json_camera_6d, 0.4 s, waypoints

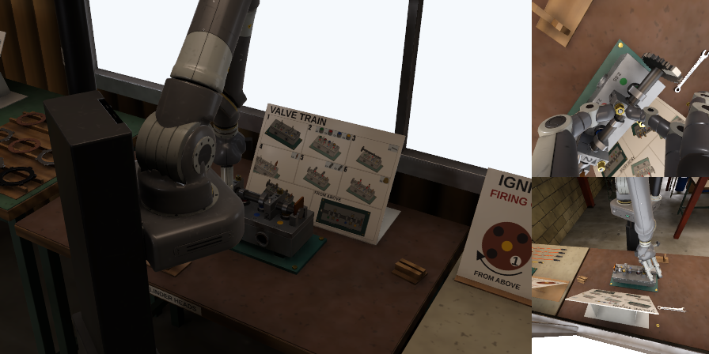R -101 22 1782, -1 76 64, -6 -64 76, 15, tips 0 -20 158, 30 120 161, 0 18 160, -30 123 159. Base. Camera 1078, 0 -86 -51
{"arm": {"position": [-0.101, 0.022, 1.782], "rotation": [-0.998, 0.027, -0.055, -0.059, -0.644, 0.763], "gripper": 0.015, "thumb": [0.000, -0.020, 0.158], "index": [0.030, 0.120, 0.161], "middle": [0.000, 0.018, 0.160], "ring": [-0.030, 0.123, 0.159]}, "base": [0.000, 0.000, 0.000]}

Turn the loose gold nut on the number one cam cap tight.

{"arm": {"position": [-0.100, 0.022, 1.784], "rotation": [-0.995, 0.043, -0.092, -0.098, -0.648, 0.755], "gripper": 0.005, "thumb": [0.000, -0.015, 0.158], "index": [0.030, 0.125, 0.157], "middle": [0.000, 0.013, 0.160], "ring": [-0.030, 0.124, 0.158]}, "base": [0.000, 0.000, 0.000]}
